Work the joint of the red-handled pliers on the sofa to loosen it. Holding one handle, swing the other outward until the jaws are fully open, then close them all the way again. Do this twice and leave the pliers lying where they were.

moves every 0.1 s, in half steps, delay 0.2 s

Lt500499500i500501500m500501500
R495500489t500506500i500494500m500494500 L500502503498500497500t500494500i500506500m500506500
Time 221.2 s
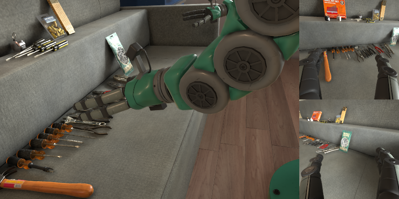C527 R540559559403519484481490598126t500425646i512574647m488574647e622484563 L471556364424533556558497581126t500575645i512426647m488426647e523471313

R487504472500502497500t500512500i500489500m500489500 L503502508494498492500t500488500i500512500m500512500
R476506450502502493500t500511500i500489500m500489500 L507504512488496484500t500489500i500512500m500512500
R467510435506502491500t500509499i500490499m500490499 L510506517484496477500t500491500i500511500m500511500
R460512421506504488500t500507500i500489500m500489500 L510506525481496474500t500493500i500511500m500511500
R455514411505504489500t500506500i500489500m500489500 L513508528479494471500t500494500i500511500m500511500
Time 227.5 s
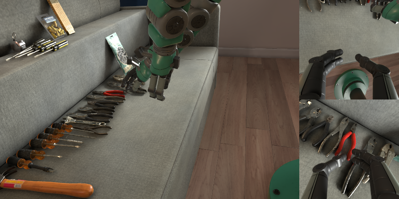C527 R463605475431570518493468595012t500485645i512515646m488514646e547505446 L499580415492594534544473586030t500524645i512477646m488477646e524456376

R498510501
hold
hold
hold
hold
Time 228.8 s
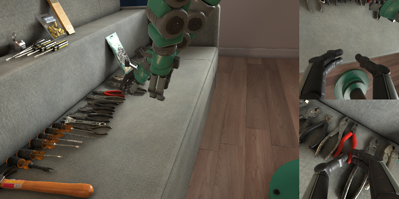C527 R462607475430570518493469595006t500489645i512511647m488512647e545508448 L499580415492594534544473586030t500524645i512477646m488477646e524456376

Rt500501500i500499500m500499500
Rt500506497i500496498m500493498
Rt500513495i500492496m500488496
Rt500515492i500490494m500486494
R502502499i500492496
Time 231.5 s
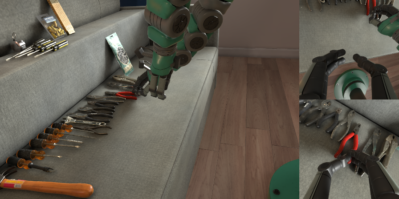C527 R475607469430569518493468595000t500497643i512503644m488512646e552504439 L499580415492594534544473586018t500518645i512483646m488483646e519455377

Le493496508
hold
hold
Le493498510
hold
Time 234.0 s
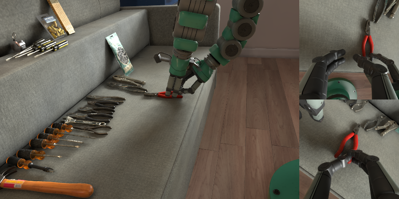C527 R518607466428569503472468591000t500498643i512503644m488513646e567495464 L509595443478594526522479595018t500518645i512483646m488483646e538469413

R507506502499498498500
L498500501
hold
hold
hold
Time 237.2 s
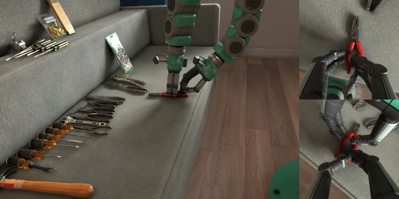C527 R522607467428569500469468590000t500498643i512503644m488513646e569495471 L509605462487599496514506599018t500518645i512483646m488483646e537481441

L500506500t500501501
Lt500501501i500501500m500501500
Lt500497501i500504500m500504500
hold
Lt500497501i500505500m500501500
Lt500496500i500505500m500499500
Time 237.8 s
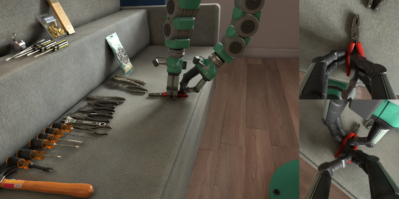C527 R522607467428569499469468590000t500498643i512503644m488513646e569495471 L509607462487599496514506599015t500516645i512484646m488484646e537483441

Lt500495500i500505500
Lt500495500i500499500
Lt500496500
Lt500499499i500504499m500503499
Lt500497498i500508498m500505499
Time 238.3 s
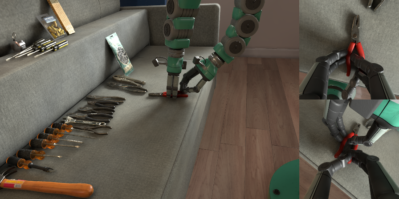C527 R522607467428569499469468590000t500498643i512503644m488513646e569495471 L509607462487599496514506599008t500511645i512487647m488484647e537483440

Lt500496498m500505498
Li500506498m500504499
Lm500503499
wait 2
L500504497500504500500
L498504494500510500500
L499504491500516500500
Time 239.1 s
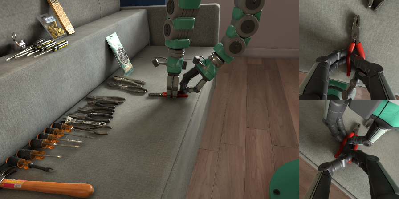C527 R522607467428569499469468590000t500498643i512503644m488513646e569495471 L509607462487599496514506599006t500510645i512489647m488486646e537483441

L496504488500522500500
L494504485500526500500i500504499m500501500
L493504483499528498500
L490504483499530498500
L488504484500532500500
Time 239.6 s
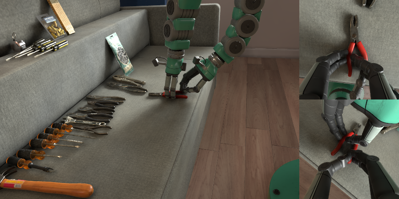C527 R522607467428569499469468590000t500498643i512503644m488513646e569495471 L508607460486599498531506595006t500511645i512490647m488487646e536482438

L489504485500534500500
L487504485500534500500
L488504487500532500500
L486504488500530500500
L487504489500528500500
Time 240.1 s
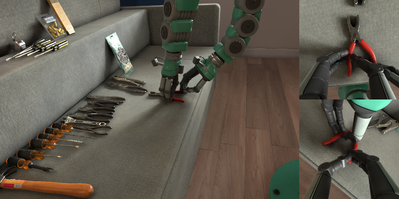C527 R522607467428569499469468590000t500498643i512503644m488513646e569495471 L506607457487599502556506582006t500511645i512490647m488487646e533482432

L489504491500524500500
L491504491500520500500
L492504493500514500500t500494498i500502499m500502499
L494504495t500492497
hold
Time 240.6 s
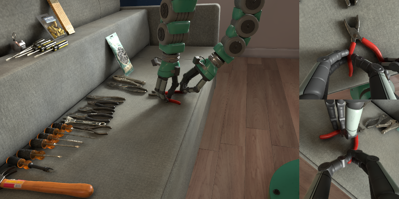C527 R522607467428569499469468590000t500498643i512503644m488513646e569495471 L504607455487599505573506568006t500513646i512491646m488487646e531483427

hold
L498504497498496501500
L500504497498490501500
L503504500498482501500
L507504502500476500500i500501500
L509504506500472500500
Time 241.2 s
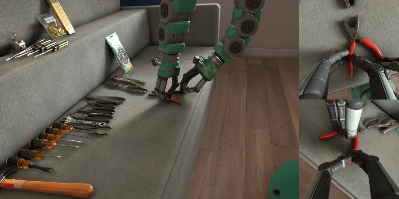C527 R522607467428569500469468590000t500498643i512503644m488513646e569495471 L504607455487599505572506569005t500512645i512491646m488488645e531483427

L511504509500468500500t500495498m500503499
L515504511500466500500m500505498
L515504514500466500500m500507498
R500506500 L512504513500464500500
L512504516500464500500
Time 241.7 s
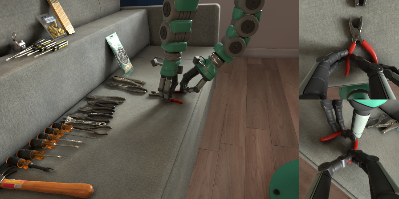C527 R522607467428569500469468590000t500498643i512503644m488513646e569495471 L506607457487599502552506585005t500509645i512490647m488485646e533482432

L512504516500464500500
L511504515500466500500
L508504511499470498500
L508504511499474498500
L507504510500478500500
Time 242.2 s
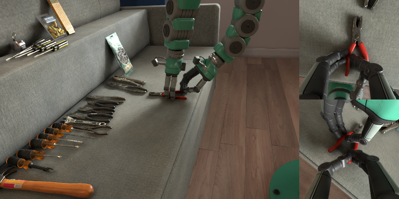C527 R522607467428569500469468590000t500498643i512503644m488513646e569495471 L508607460486599498524506597005t500509645i512490647m488485646e536482438

L506504508500484500500
L504504505500490500500
L502504503
L501504502500504500500
L500504497500512500500
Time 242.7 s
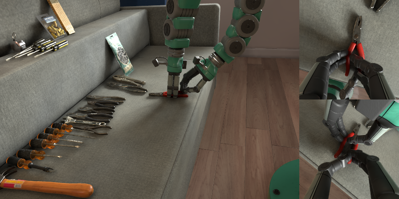C527 R522607467428569500469468590000t500498643i512503644m488513646e569495471 L509607462488599495508506599005t500509644i512490647m488485646e537483440

L498504494500518500500
L496504491500522500500
L494504485500528500500
L493504483500532500500
L490504483500534500500
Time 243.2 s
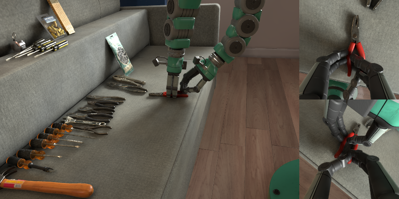C527 R522607467428569500469468590000t500498643i512503644m488513646e569495471 L509607462487599496519507598004t500510645i512490647m488488646e537483439

L489504481500534500500
L486504481500536500500
L488504484500536500500
L487504485500534500500
L487506485499532498500
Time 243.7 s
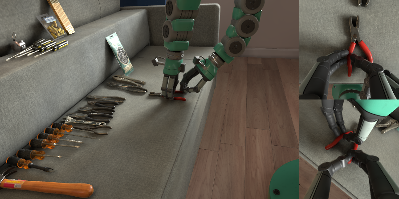C527 R522607467428569500469468590000t500498643i512503644m488513646e569495471 L507607458486599500547506588004t500511645i512491646m488488645e534482433

L486504488499530498500e485506479
L487504489500526500500
L490506493500522500500
L492504493500516500500
L492504493i500499500m500501499
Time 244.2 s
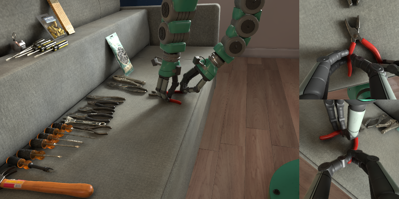C527 R522607467428569500469468590000t500498643i512503644m488513646e569495471 L504607455487599504569506572004t500511645i512491646m488489645e531482428

hold
L498506497500494500500i500503499m500499500
L502506499500488500500
L504506499500482500500i500503499m500499501
L507504502500478500500t500494498i500502499
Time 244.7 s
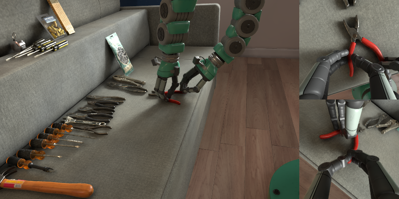C527 R522607467428569500469468590000t500498643i512503644m488513646e569495471 L503607455487599505573506568005t500512645i512491646m488490644e531483426

L510504507500472500500m500501500
L513506508498468501500t500496499m500504499
L515506511498466501500
L515504514500466500500
L513504515500464500500
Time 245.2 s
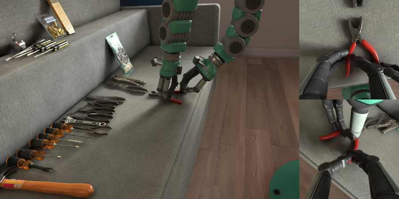C527 R522607467428569500469468590000t500498643i512503644m488513646e569495471 L505607456486599502557506582004t500509644i512491646m488486646e532482430

L512506516500464500500
L512506516500464500500
L511504515500466500500
L509506513500470500500t500498500m500507498
L508506511500474500500
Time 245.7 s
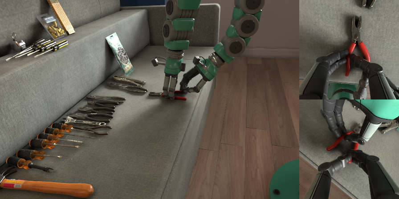C527 R522607467428569500469468590000t500498643i512503644m488513646e569495471 L508607460486599498530506595004t500509645i512490646m488486646e536482437

L507504510500478500500
L506506508500484500500
hold
L502506503502496499500
hold
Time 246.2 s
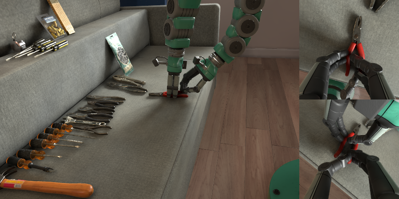C527 R522607467428569500469468590000t500498643i512503644m488513646e569495471 L509607462487599495509507599004t500510645i512491646m488486646e537483441

hold
L502506503500500500500t500499499i500502499m500505498
Li500501500m500502500
Lt500501500i500499500m500499500
Lt500502500i500499500m500499500
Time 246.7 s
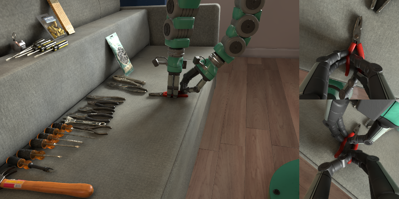C527 R522607467428569500469468590000t500498643i512503644m488513646e569495471 L509607462487599495508506600004t500509645i512491646m488486646e537483440

Lt500503501i500498500m500499500
Lt500503501i500497500m500498500
Lt500507501i500494501m500496500
Lt500509501i500494501m500495500
Lt500510501i500494501
L501502502t500510501i500498500m500496500
hold
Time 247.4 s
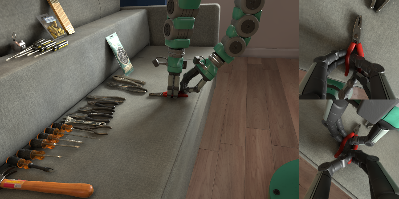C527 R522607467428569500469468590000t500498643i512503644m488513646e569495471 L509607462487599495507506600013t500513644i512485647m488481646e537483441

L501498502t500506502m500500501
L500492503t500502502m500504501
L500480503t500501501m500505500
L498466501501500504500t500499500i500502500m500502499
L496452491503502510500t500492497i500506498m500505498
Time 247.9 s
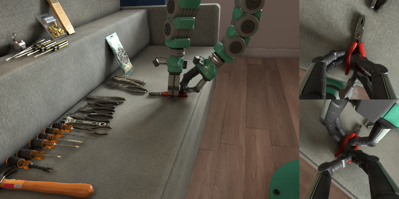C527 R522607467428569500469468590000t500498643i512503644m488513646e569495471 L510606462487599495507506600021t500519645i512482647m488478647e537483441

L490442480504502519500t500499500i500501500m500502500
L480446463505502524500i500499501
L475460449506502522500i500497501
R497506500 L470470438505502521500e509472461
R489506495 L463476428505500516500e504482450
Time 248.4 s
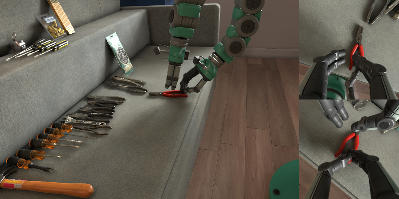C527 R522607467428569500469468590000t500498643i512503644m488513646e569495471 L507595459475597498508504600015t500516645i512485646m488483646e542469441

R480506493500502500500 L458480422503500515500e496488441
R465506489500506500500 L452482414503500510500e488492429
R452506485498510501500 L453484408501502509500e485492425
R438506483498514501500 L451486409502500506500
R430508482500516500500 L456488416
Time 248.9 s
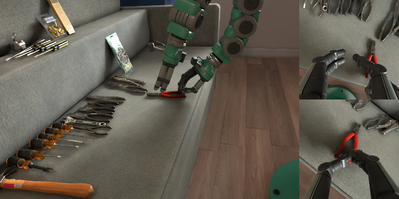C527 R519607466428570501471468590000t500498642i512503644m488512646e567495467 L497588440461592502509501600017t500517645i512483647m488483647e542464428

R427506484500516500500 L463490433501500502500
R426506487500514500500 L471492450
R425506493500512500500e483520429 L476494460
R412506502498508501500e483528443 L479494464
R403506513 L484496467
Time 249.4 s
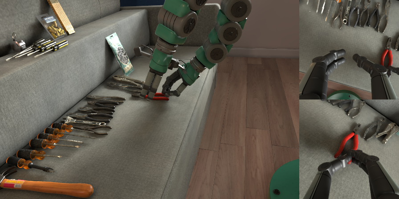C527 R503607463429570510482468593000t500498642i512503644m488513646e558495449 L487585421458591503509501600017t500517645i512483647m488483647e538463411

R405506522 L491498481
R410506523501502502500
R422506525
R430506526
R439506525
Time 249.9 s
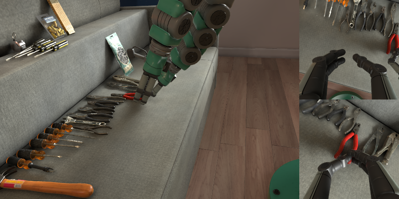C527 R481607467430570513486469594000t500498642i512503644m488513646e552501443 L483584414458591503510501600017t500517645i512483647m488483647e535462406

R445506520
R457506519
R460506517
R473506514
R481506511
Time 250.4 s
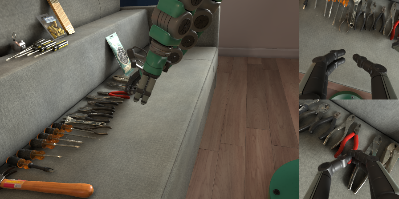C527 R466607472430570514486468594000t500498642i512503644m488512646e546505448 L483584414458591503510501600017t500517645i512483647m488483647e535462406

hold
hold
hold
R497502502t500507497i500494498m500490497
R498498504t500502499i500498499m500497499
R498496504t500499500i500501500m500501500
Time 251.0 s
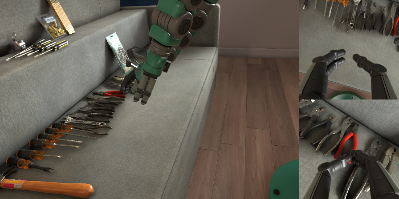C527 R462607475429570513486468594000t500498642i512503644m488512646e545507451 L483584414458591503510501600017t500517645i512483647m488483647e535462406

R498494501i500501500m500502500
R499482498t500499500i500502500m500502500
R502468499i500501500m500500499
R512450499t500491501i500509501m500505500
R525436497t500484502i500515501m500511500
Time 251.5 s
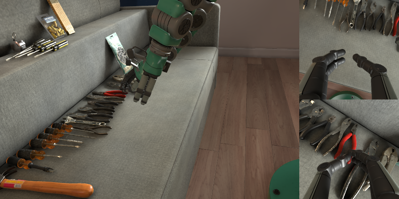C527 R462605475429569513486468594000t500496643i512505645m488514647e545505452 L483584414458591503510501600017t500517645i512483647m488483647e535462406

R543430491t500479502i500519501m500516500
R556432489t500479501i500520501m500518500
R561444485t500480500i500520500m500519500
R558456488t500486500i500515500m500512500
R550470491m500505500
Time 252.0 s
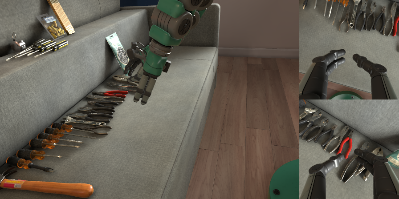C527 R470589474429569513486468594034t500475645i512523646m488529646e548486451 L483584414458591504510501600017t500517645i512483647m488483647e535462406

R539480492m500499500
R522490494
hold
hold
hold
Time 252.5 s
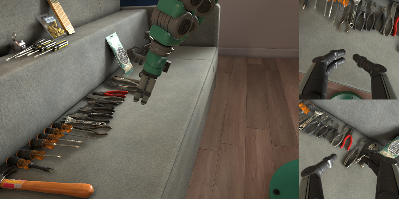C527 R481582471429569513486468594060t500461645i512538646m488539647e557477451 L483584414458591503510501600017t500517645i512483647m488483647e535462406

hold
hold
hold
hold
hold
